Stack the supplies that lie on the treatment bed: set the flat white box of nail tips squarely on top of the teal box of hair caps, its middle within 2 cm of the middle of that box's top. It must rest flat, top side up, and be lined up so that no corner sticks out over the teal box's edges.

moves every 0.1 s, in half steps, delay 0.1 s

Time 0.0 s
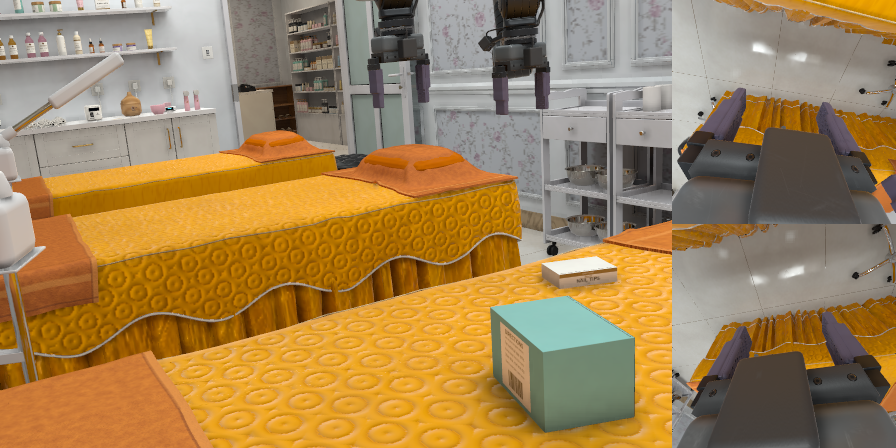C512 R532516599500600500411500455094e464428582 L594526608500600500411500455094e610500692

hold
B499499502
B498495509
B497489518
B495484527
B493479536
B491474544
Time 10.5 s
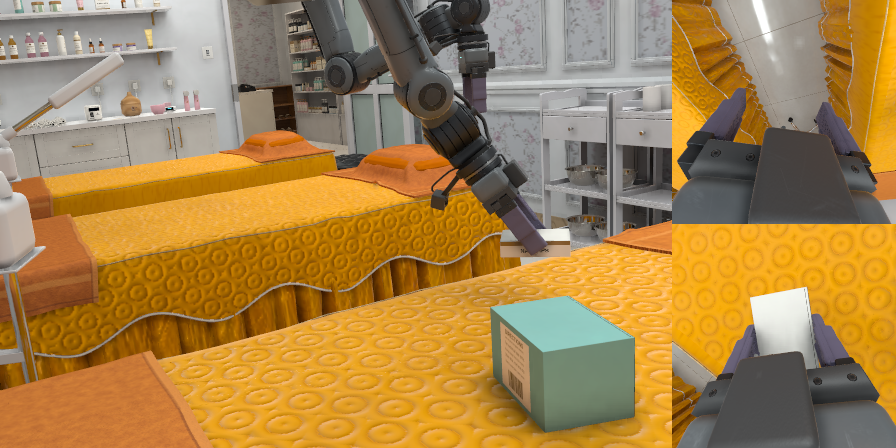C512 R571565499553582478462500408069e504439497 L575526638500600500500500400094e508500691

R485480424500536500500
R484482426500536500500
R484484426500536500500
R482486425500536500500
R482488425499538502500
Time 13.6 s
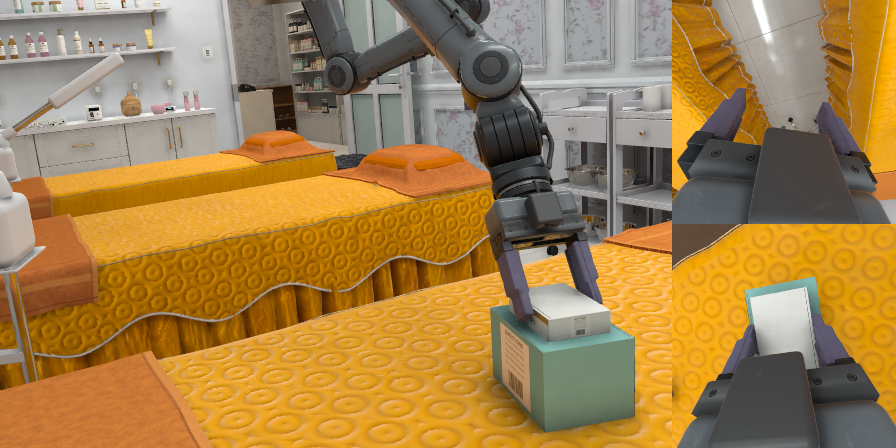C512 R557566429510582443401500483069e513452504 L575526638500600500500500400094e508500691

hold
R500500500
hold
hold
hold
R500500500500500500525
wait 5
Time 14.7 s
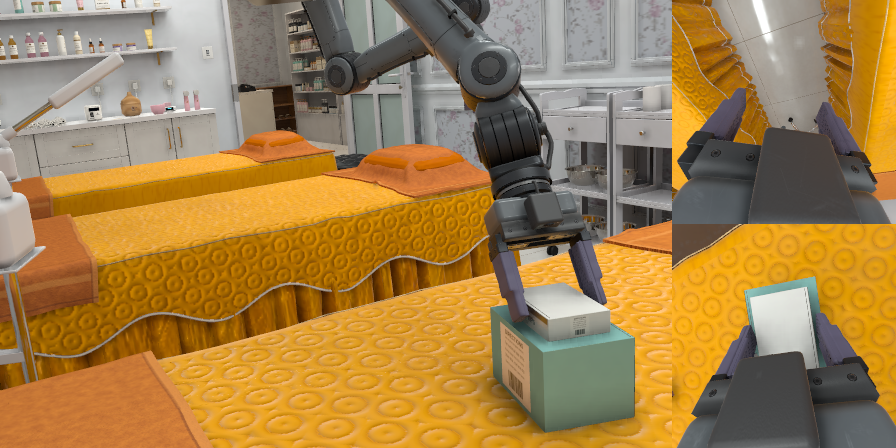C512 R557566429510582443401500483093e513452504 L575526638500600500500500400094e508500691

hold
R499486502
R498466504
R497442505
R499424513
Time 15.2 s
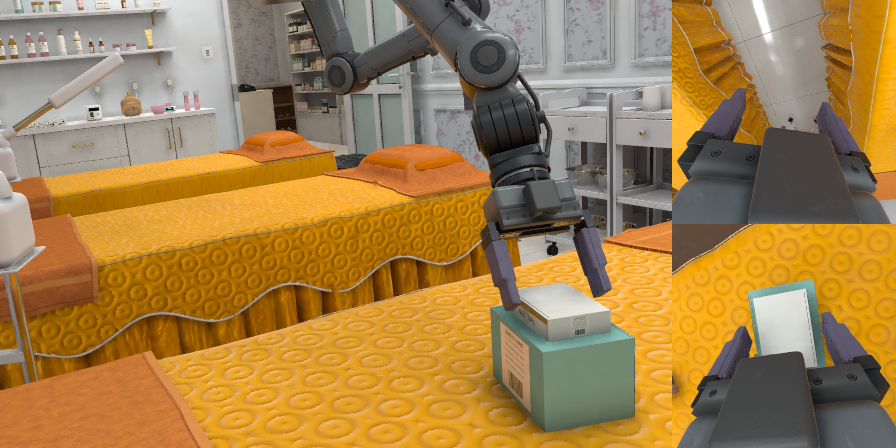C512 R556556431510582443401500483094e509445500 L575526638500600500500500400094e508500691

R496420522
R495424531
R494438532
R495454529
R498476519
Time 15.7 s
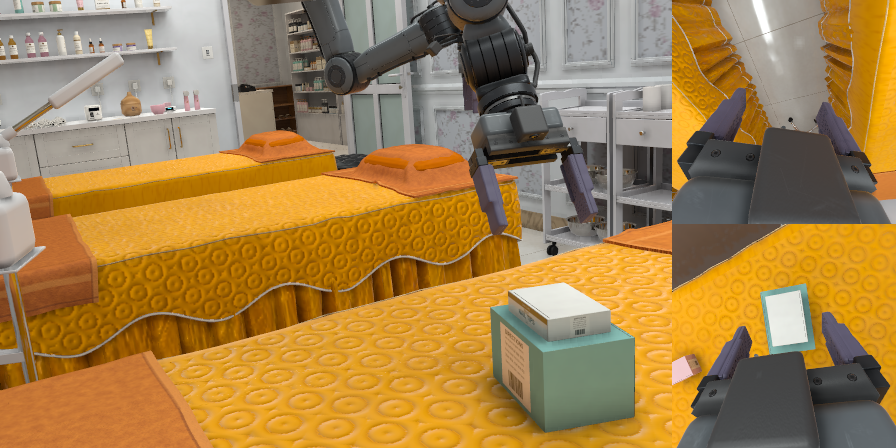C512 R555539438510582443401500483094e498428493 L575526638500600500500500400094e508500691

R501492507
hold
hold
hold
hold
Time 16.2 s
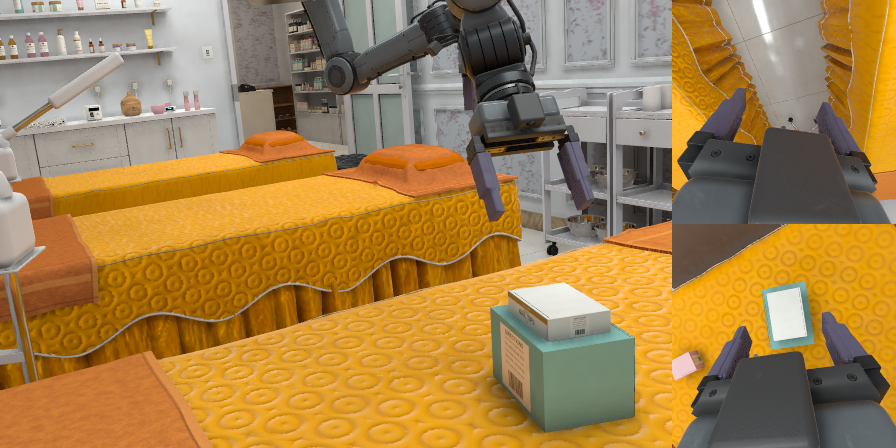C512 R555539439510582443401500483094e497428493 L575526638500600500500500400094e508500691

hold
hold
hold
hold
hold
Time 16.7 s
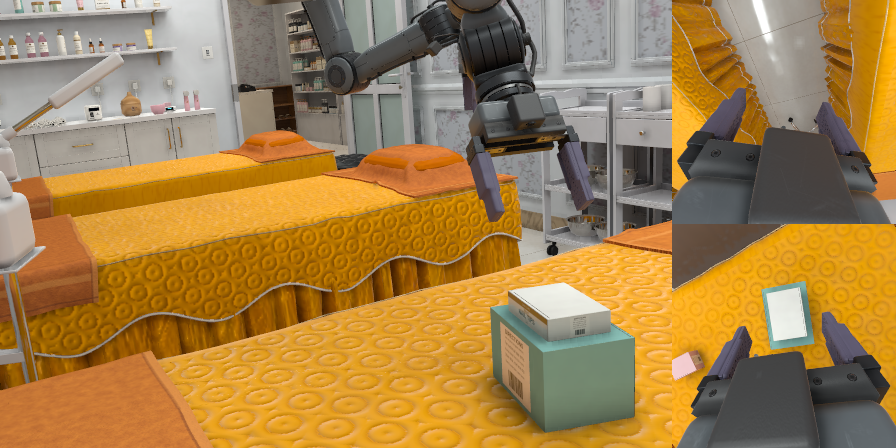C512 R555539439510582443401500483094e497428493 L575526638500600500500500400094e508500691

done
